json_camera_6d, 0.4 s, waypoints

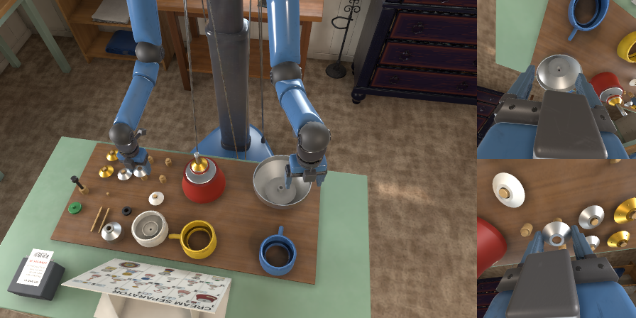R -378 40 1326, 4 54 84, -98 -13 13, 57. L 193 68 1030, 4 55 84, -100 8 -1, 83. Base. Camera 1197, -4 -55 -84
{"right": {"position": [-0.378, 0.040, 1.326], "rotation": [-0.177, 0.829, -0.530, -0.983, -0.127, 0.131], "gripper": 0.057}, "left": {"position": [0.193, 0.068, 1.030], "rotation": [0.067, 0.834, -0.548, -0.997, 0.076, -0.007], "gripper": 0.083}, "base": [0.000, 0.000, 0.000]}

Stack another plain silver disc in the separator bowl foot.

{"right": {"position": [-0.296, -0.024, 1.209], "rotation": [-0.177, 0.831, -0.527, -0.983, -0.126, 0.131], "gripper": 0.047}, "left": {"position": [0.193, 0.068, 1.030], "rotation": [0.067, 0.833, -0.548, -0.997, 0.076, -0.007], "gripper": 0.083}, "base": [0.000, 0.000, 0.000]}
